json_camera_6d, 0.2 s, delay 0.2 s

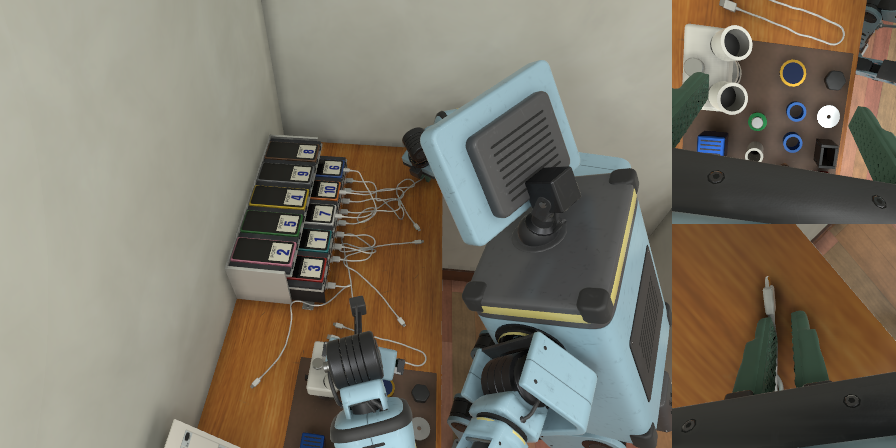R 284 -151 1517, 27 34 90, 78 47 -41, 13. L 56 247 883, 14 25 96, 97 16 -18, 110. Base. Camera 1125, -5 -62 -78
{"right": {"position": [0.284, -0.151, 1.517], "rotation": [0.562, -0.815, 0.145, 0.783, 0.467, -0.410], "gripper": 0.013}, "left": {"position": [0.056, 0.247, 0.883], "rotation": [0.201, -0.954, 0.221, 0.970, 0.162, -0.182], "gripper": 0.110}, "base": [0.000, 0.000, 0.000]}

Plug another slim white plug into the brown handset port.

{"right": {"position": [0.290, -0.178, 1.498], "rotation": [0.561, -0.815, 0.145, 0.784, 0.467, -0.410], "gripper": 0.020}, "left": {"position": [0.056, 0.247, 0.883], "rotation": [0.201, -0.954, 0.221, 0.970, 0.162, -0.182], "gripper": 0.110}, "base": [0.000, 0.000, 0.000]}
